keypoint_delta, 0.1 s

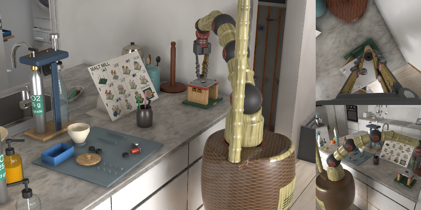R 248 843 2649, 0 100 -1, 92 0 39, 26. Base. Camera 990, 0 36 93, 100 0 0

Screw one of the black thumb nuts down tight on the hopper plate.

R500499501486500494513500506 B500500500
